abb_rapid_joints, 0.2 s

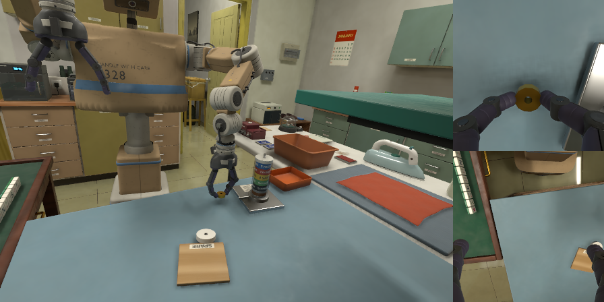R joints 135 -3 -125 68 -75 54 64, 436 -122 353, 0 0 -100, 0 100 0, 126, tips 0 -74 146, 0 74 147. L joints 93 22 -126 76 -56 10 69, 445 263 35, -1 0 -100, -22 98 0, 22, tips 0 19 145, 0 -19 146. Torso joints 557. Base. Camera 1049 40 425, -88 33 -35, 32 94 8
T_ROB_R: MoveAbsJ [134.6,-2.8,-125.4,68.1,-74.7,53.8,63.9], vmax, fine, tool0;
T_ROB_R: g_MoveTo 126.1;
T_ROB_R: Set_thumb [0.0,-74.4,146.1];
T_ROB_R: Set_index [0.0,73.6,146.7];
T_ROB_L: MoveAbsJ [92.9,22.0,-125.7,76.1,-56.3,10.1,69.1], vmax, fine, tool0;
T_ROB_L: g_MoveTo 22.1;
T_ROB_L: Set_thumb [0.0,19.4,144.9];
T_ROB_L: Set_index [0.0,-19.4,146.3];
Set_torso [556.8];
Set_base [0.0,0.0,0.0];

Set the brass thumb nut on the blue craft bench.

T_ROB_L: MoveAbsJ [91.5,21.6,-126.0,74.8,-55.5,9.8,68.5], vmax, fine, tool0;
T_ROB_L: g_MoveTo 7.7;
T_ROB_L: Set_thumb [0.0,-8.2,131.2];
T_ROB_L: Set_index [0.0,21.6,122.3];
Set_base [0.0,-0.1,0.0];
